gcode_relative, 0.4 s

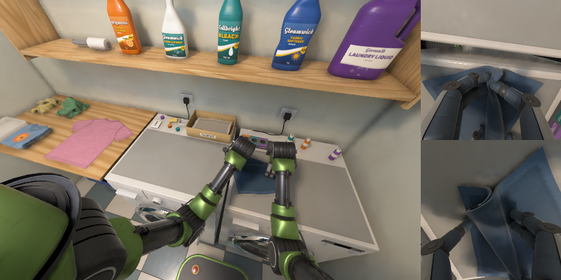R 618 -158 24, 0 0 -100, -99 14 0, 66, tips 0 -42 146, 12 41 147, -12 42 147. L 584 6 35, 0 0 -100, 100 4 0, 0, tips 0 6 141, 12 -9 144, -12 -9 144. Base. Camera 111 21 706, 66 19 -73, 27 -96 0

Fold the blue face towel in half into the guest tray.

T1 G91 G1 X-4.3 Y-0.6 Z0.0 A0.0 B0.0 C0.0 S36.2
T1 M100 (thumb) 0.0 13.6 -1.8
T1 M100 (index) 0.0 -12.8 -1.4
T1 M100 (middle) 0.0 -12.9 -1.4
